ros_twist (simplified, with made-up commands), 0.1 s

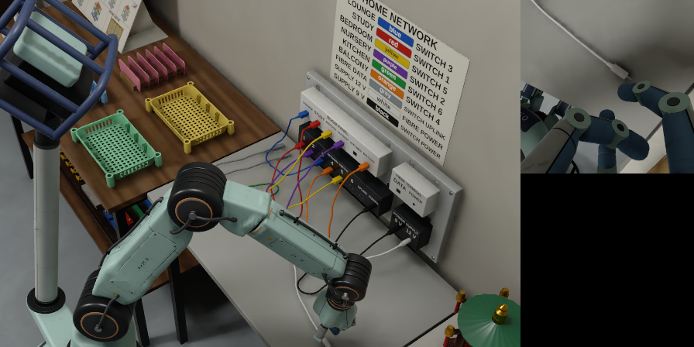R 373 -252 89, 1 22 -97, -9 -97 -22, 31, tips 0 28 102, 18 10 146, -18 10 146. Base. Camera -269 -919 1465, 40 59 -70, 83 -56 1

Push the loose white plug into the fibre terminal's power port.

twist: {linear: {x: -0.002, y: 0.004, z: -0.009}, angular: {x: 0.02, y: 0.01, z: -0.01}}
gripper: {position: 0.031}
thumb: {thumb_x: 0.000, thumb_y: 0.000, thumb_z: 0.000}
index: {index_x: 0.000, index_y: 0.000, index_z: 0.000}
middle: {middle_x: 0.000, middle_y: 0.000, middle_z: 0.000}
cmd_vel: {linear: {x: 0.000, y: 0.000}, angular: {z: 0.00}}
